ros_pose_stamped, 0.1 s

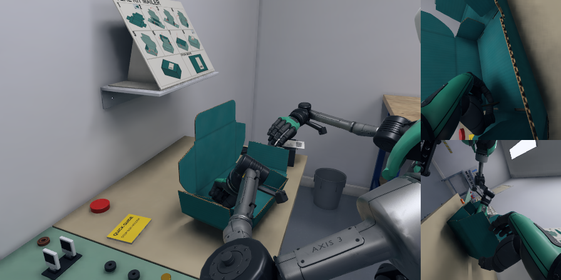R 541 -234 121, 24 69 -69, -39 72 58, 60, tips 15 10 125, 21 84 126, 4 85 125, -12 85 122, -28 87 109. L 515 113 21, 32 38 -87, -60 79 13, 0, tips 11 -34 108, 20 -48 107, 6 -45 63, -10 -43 54, -22 -42 51. Base. Camera 66 636 521, 63 -69 -37, -74 -68 1
right_pose: {position: {x: 0.5406, y: -0.2339, z: 0.1210}, orientation: {x: -0.141, y: 0.907, z: 0.350, w: 0.187}}
right_gripper: {position: 0.0598}
right_thumb: {thumb_x: 0.0147, thumb_y: 0.0097, thumb_z: 0.1246}
right_index: {index_x: 0.0208, index_y: 0.0845, index_z: 0.1256}
right_middle: {middle_x: 0.0039, middle_y: 0.0847, middle_z: 0.1249}
right_ring: {ring_x: -0.0123, ring_y: 0.0852, ring_z: 0.1218}
right_little: {little_x: -0.0277, little_y: 0.0867, little_z: 0.1093}
left_pose: {position: {x: 0.5155, y: 0.1126, z: 0.0213}, orientation: {x: -0.294, y: 0.920, z: 0.139, w: 0.219}}
left_gripper: {position: 0.0000}
left_thumb: {thumb_x: 0.0111, thumb_y: -0.0344, thumb_z: 0.1082}
left_index: {index_x: 0.0197, index_y: -0.0480, index_z: 0.1066}
left_middle: {middle_x: 0.0063, middle_y: -0.0454, middle_z: 0.0626}
left_ring: {ring_x: -0.0102, ring_y: -0.0435, ring_z: 0.0545}
left_little: {little_x: -0.0222, little_y: -0.0422, little_z: 0.0510}
base: {forward: 0.0000, left: 0.0000, turn_left: 0.000}

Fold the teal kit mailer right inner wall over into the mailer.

right_pose: {position: {x: 0.5405, y: -0.2339, z: 0.1209}, orientation: {x: -0.141, y: 0.907, z: 0.350, w: 0.187}}
right_gripper: {position: 0.0602}
right_thumb: {thumb_x: 0.0145, thumb_y: 0.0092, thumb_z: 0.1244}
right_index: {index_x: 0.0208, index_y: 0.0842, index_z: 0.1256}
right_middle: {middle_x: 0.0039, middle_y: 0.0845, middle_z: 0.1255}
right_ring: {ring_x: -0.0123, ring_y: 0.0853, ring_z: 0.1218}
left_pose: {position: {x: 0.5147, y: 0.1122, z: 0.0196}, orientation: {x: -0.295, y: 0.921, z: 0.137, w: 0.216}}
left_gripper: {position: 0.0004}
left_thumb: {thumb_x: 0.0206, thumb_y: -0.0584, thumb_z: 0.0917}
left_index: {index_x: 0.0237, index_y: -0.0333, index_z: 0.0944}
left_middle: {middle_x: 0.0063, middle_y: -0.0450, middle_z: 0.0626}
left_ring: {ring_x: -0.0108, ring_y: -0.0428, ring_z: 0.0558}
left_little: {little_x: -0.0213, little_y: -0.0413, little_z: 0.0517}
base: {forward: 0.0000, left: 0.0001, turn_left: 0.000}
